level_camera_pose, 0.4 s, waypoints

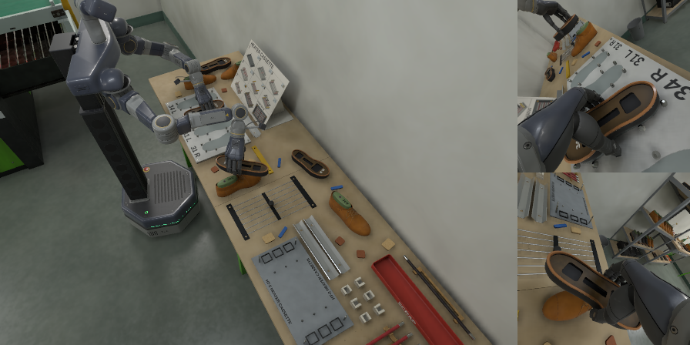R -109 1143 929, 0 100 0, -19 0 -98, 62, tips 16 8 125, 21 84 126, 5 86 125, -13 86 121, -27 88 109. L -331 1246 1400, 1 100 1, -42 0 91, 90, tips 15 7 124, 21 -98 125, 4 -98 125, -12 -99 122, -28 -97 106. Base. Camera 2129, -2 79 61, 100 2 0
R473786482500600500481500402062t500500500i500500500m500500500r500500500l500500500 L417811600501600501458500591090t500500500i500500500m500500500r500500500l500500500 B500500500

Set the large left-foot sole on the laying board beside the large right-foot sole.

R471784486500600500491500400047t500514499i501491499m500497500r500498500l500502500 L417806601501600501458500591088t500497500i500501500m500501500r500501500l500499499
